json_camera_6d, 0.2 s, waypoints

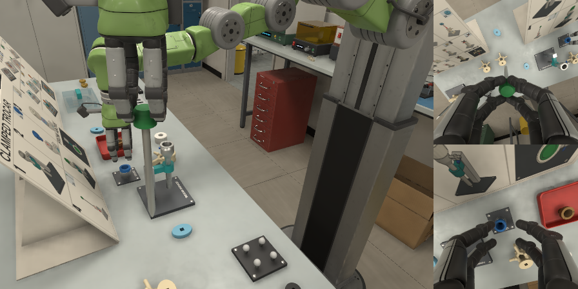R -257 18 827, -4 85 52, -21 -52 83, 35, tips 18 -25 147, 18 25 147, -18 25 147, -18 -25 146. L -90 -43 380, -4 86 52, -7 -52 85, 1, tips 19 10 145, 18 -7 145, -18 -5 145, -18 6 146. Base. Camera 1389, 4 -86 -52
{"right": {"position": [-0.257, 0.018, 0.827], "rotation": [-0.976, 0.080, -0.200, -0.212, -0.517, 0.829], "gripper": 0.035, "thumb": [0.018, -0.025, 0.147], "index": [0.018, 0.025, 0.147], "middle": [-0.018, 0.025, 0.147], "ring": [-0.018, -0.025, 0.146]}, "left": {"position": [-0.090, -0.043, 0.380], "rotation": [-0.997, 0.004, -0.077, -0.068, -0.518, 0.853], "gripper": 0.001, "thumb": [0.019, 0.010, 0.145], "index": [0.018, -0.007, 0.145], "middle": [-0.018, -0.005, 0.145], "ring": [-0.018, 0.006, 0.146]}, "base": [0.000, 0.000, 0.000]}

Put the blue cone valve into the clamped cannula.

{"right": {"position": [-0.250, 0.035, 0.821], "rotation": [-0.976, 0.080, -0.200, -0.213, -0.512, 0.832], "gripper": 0.035, "thumb": [0.018, -0.025, 0.147], "index": [0.018, 0.025, 0.147], "middle": [-0.018, 0.025, 0.146], "ring": [-0.018, -0.025, 0.146]}, "left": {"position": [-0.090, -0.043, 0.380], "rotation": [-0.997, 0.003, -0.077, -0.068, -0.518, 0.853], "gripper": 0.000, "thumb": [0.018, 0.004, 0.143], "index": [0.018, 0.003, 0.141], "middle": [-0.018, 0.005, 0.140], "ring": [-0.018, -0.005, 0.141]}, "base": [0.000, 0.000, 0.000]}
